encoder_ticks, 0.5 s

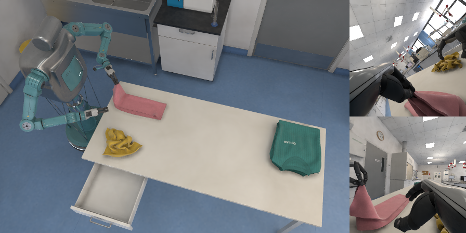R joints -14 40 -14 124 61 -14 11, 396 -146 937, 30 74 -60, 89 2 46, 61, tips 15 9 124, 21 84 125, 4 85 126. L joints 38 53 -72 135 -22 -43 72, 415 70 979, 51 -36 -78, -64 45 -62, 0, tips 12 -40 124, 21 -45 124, 6 -51 126. Torso joints 349. Base. Camera 1277 -1055 2678, -18 49 -85, 95 30 -3
1888,2508,1894,3456,2745,1888,2168,61,15,9,124,21,84,125,4,85,126,2477,2651,1227,3584,1803,1556,2872,0,12,-40,124,21,-45,124,6,-51,126,349,0,0,2048

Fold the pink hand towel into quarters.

1977,2452,1928,3421,2786,1714,2330,61,15,10,124,21,85,125,4,85,126,2608,2616,1220,3608,2012,1416,2792,0,20,-74,106,18,-25,112,5,-39,119,348,0,0,2048
